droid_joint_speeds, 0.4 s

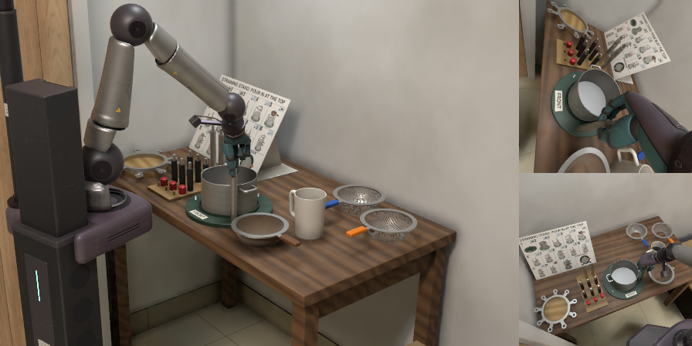R joints 39 15 11 117 42 37 -97, 447 -114 171, -3 -11 -99, 81 58 -9, 12, tips 15 33 124, 23 60 124, 6 61 124, -10 43 56, -22 42 51. Torso joints 609. Base. Camera -1103 -1334 937, 75 55 -36, 59 -81 1

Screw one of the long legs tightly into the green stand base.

[-0.68, -0.14, -0.46, 0.17, -0.70, -0.59, 1.78, 1.00, 0.000, 0.000, 0.000, 0.000, 0.000, 0.000, 0.000, 0.000, 0.000, 0.000, 0.000, 0.000, 0.000, 0.000, 0.000, 0.000, 0.000, 0.000, 0.000]
